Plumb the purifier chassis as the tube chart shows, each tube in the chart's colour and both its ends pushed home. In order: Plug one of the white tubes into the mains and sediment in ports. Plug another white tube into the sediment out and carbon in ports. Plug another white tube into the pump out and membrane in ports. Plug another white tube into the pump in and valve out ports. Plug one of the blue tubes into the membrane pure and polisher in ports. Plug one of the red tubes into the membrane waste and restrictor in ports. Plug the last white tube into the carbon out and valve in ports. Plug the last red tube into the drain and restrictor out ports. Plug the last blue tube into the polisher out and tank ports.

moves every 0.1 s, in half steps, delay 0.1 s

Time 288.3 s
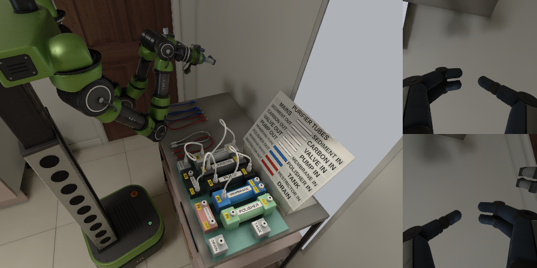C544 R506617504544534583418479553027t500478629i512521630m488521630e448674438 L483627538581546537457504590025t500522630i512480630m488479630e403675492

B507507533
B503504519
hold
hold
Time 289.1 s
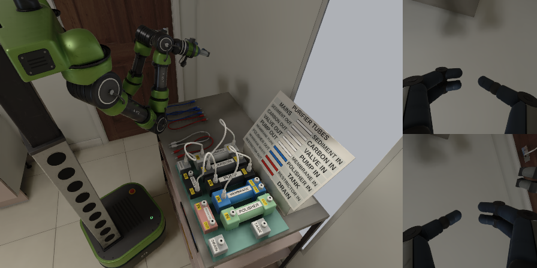C544 R501617515539534586414479547027t500478629i512521630m488521630e447674446 L476627548579546542451504587025t500522630i512480630m488479630e398675496

hold
hold
hold
hold
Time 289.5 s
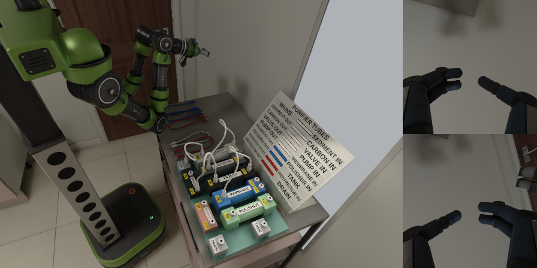C544 R501617515539534586414479547027t500478629i512521630m488521630e447674446 L476627548579545542451504587025t500522630i512480630m488479630e398675496

hold
hold
L501514504496500506500
L506532511491502512500
L514564521483502523500
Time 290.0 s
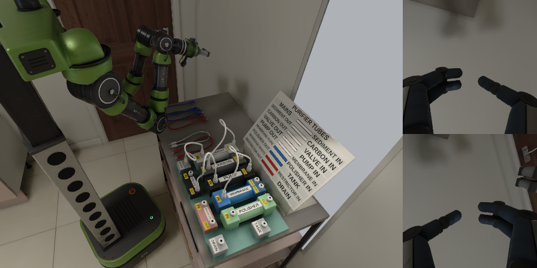C544 R501617515539534586414479547027t500478629i512521630m488521630e448674446 L476629548578548541451505587025t500522630i512480630m488479630e399675497

L521592529475504532500
L528618537470504541500
L531634540466504546500
L532644542463504550500
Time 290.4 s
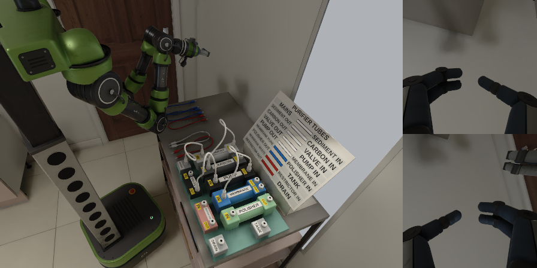C544 R501617515539534586414479547027t500478629i512521630m488521630e448674446 L480646554567567531452508587025t500522630i512480630m488479630e400674501

L533648539461506552500
L535650532463504556500
L537650525463504558500
L540650511469500562500
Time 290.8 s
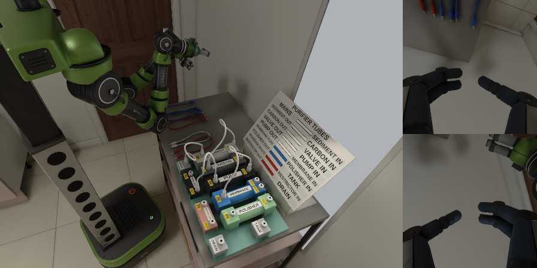C544 R501617515539534586414479547027t500478629i512521630m488521630e447674446 L486670559544589514451511586025t500522630i512480630m488479630e405668507

L540646500477498566500
L538638488483498566500
L531628480489500559500
L519616481492500543500
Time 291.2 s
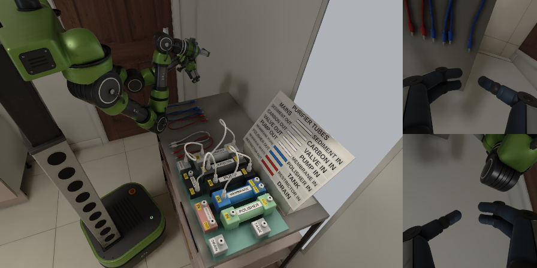C544 R501617515539534586414479547027t500478629i512521630m488521630e447674446 L492693558511599503448503585025t500522630i512480630m488479630e416656510

L507600485497502527500
L498578490
L496556495
L496534499
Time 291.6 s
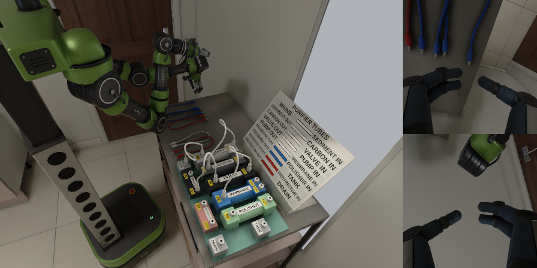C544 R501617515539534586414479547027t500478629i512521630m488521630e447674446 L493706557499600502448498585025t500522630i512480630m488479630e421650510

L497518499500500500500
hold
L497502499
hold
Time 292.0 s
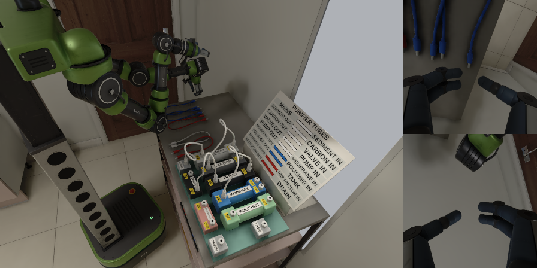C544 R501617515539534586414479547027t500478629i512521630m488521630e447674446 L493709557499600501448498585025t500522630i512480630m488479630e421650510

hold
L490516495
L481534490t500496498i500503499m500503499
L473558484t500498500i500501500m500502500
L470572481t500495498i500504499m500504499
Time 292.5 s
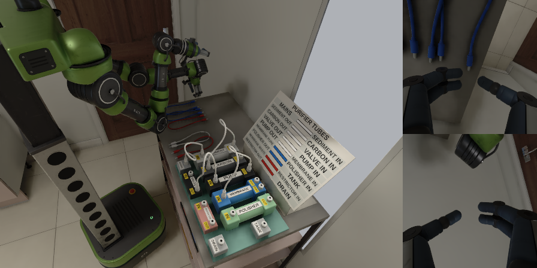C544 R501617515539534586414479547027t500478629i512521630m488521630e447674446 L491713556499600501448498585022t500520629i512481630m488480630e420651509

L475574484t500500501i500500501m500500501
L483564489t500501501
L492550495
L495536498
